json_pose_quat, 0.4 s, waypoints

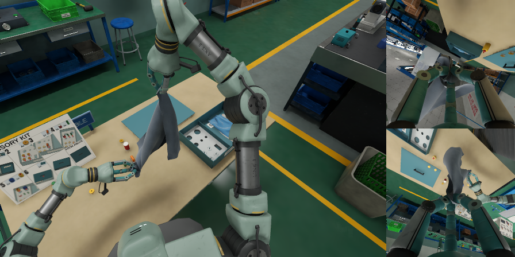R 520 -119 658, 18 12 -98, -47 88 2, 0, tips 0 -5 148, 9 5 149, -6 4 149. L 498 45 241, 9 -92 -39, 45 39 -81, 2, tips 0 9 146, 8 -6 146, -7 -4 146. Base. Camera 14 -30 1062, 59 -25 -77, -33 -94 5
{"right": {"position": [0.520, -0.119, 0.658], "rotation": [0.104, -0.242, 0.964, 0.038], "gripper": 0.000, "thumb": [0.000, -0.005, 0.148], "index": [0.009, 0.005, 0.149], "middle": [-0.006, 0.004, 0.149]}, "left": {"position": [0.498, 0.045, 0.241], "rotation": [0.163, 0.169, 0.816, -0.528], "gripper": 0.002, "thumb": [0.000, 0.009, 0.146], "index": [0.008, -0.006, 0.146], "middle": [-0.007, -0.004, 0.146]}, "base": [0.000, 0.000, 0.000]}

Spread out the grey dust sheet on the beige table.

{"right": {"position": [0.520, -0.119, 0.661], "rotation": [0.099, -0.217, 0.970, 0.036], "gripper": 0.009, "thumb": [0.000, 0.010, 0.140], "index": [-0.010, -0.006, 0.136], "middle": [0.013, -0.007, 0.136]}, "left": {"position": [0.500, 0.037, 0.234], "rotation": [0.169, 0.182, 0.808, -0.534], "gripper": 0.035, "thumb": [0.000, -0.019, 0.126], "index": [-0.024, 0.014, 0.116], "middle": [0.026, 0.015, 0.114]}}
